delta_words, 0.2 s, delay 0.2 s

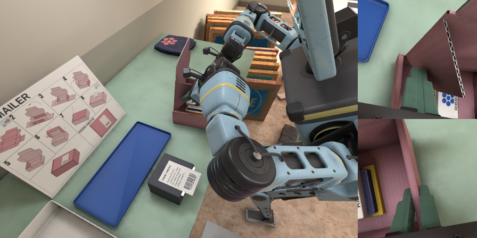R 125 575 736, -41 91 10, 26 1 97, 9. L 18 496 540, -53 78 33, 36 -15 92, 0. Base. Camera 641, -1 75 66, 100 2 0

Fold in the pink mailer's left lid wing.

R left 1 down 1 near 1 tipaway 0 close 3 L left 17 down 1 away 39 tipnear 5 ccw 5 tipleft 6 B500500500
